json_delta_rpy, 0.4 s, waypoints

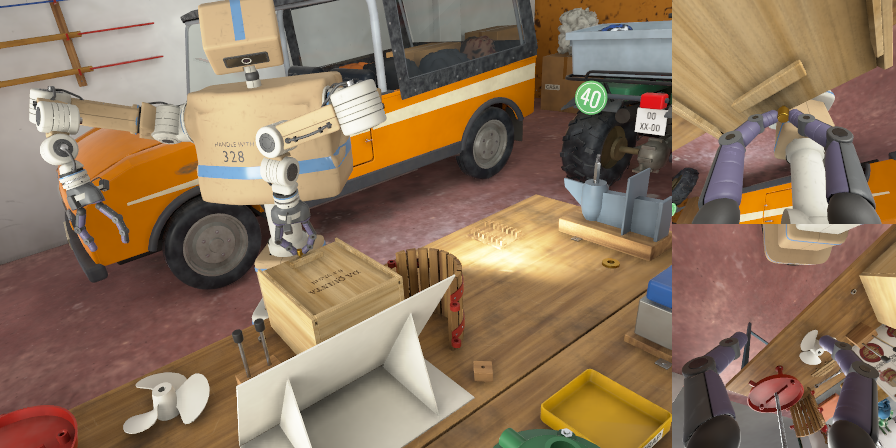R 375 -301 290, 6 21 -98, 1 98 21, 86, tips 0 -52 146, 0 51 146. L 233 123 186, -21 -5 -98, 27 -96 -1, 8, tips 0 12 145, 0 -13 146. Base. Camera 1221 530 730, -87 -26 -42, -23 96 -14

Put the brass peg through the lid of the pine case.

{"right": {"position": {"x": -0.4, "y": 0.0, "z": 0.1}, "thumb": {"thumb_x": 0.0, "thumb_y": -0.5, "thumb_z": -0.5}, "index": {"index_x": 0.0, "index_y": 0.4, "index_z": 0.0}}, "left": {"position": {"x": 0.1, "y": 0.5, "z": -9.4}, "rotation": {"roll": 0.0, "pitch": -0.1, "yaw": 0.0}, "grip": 0.00, "thumb": {"thumb_x": 0.0, "thumb_y": -15.0, "thumb_z": -7.2}, "index": {"index_x": 0.0, "index_y": 23.0, "index_z": -11.2}}, "base": {"forward": 0.1, "left": 0.1, "turn_left": 0.0}}
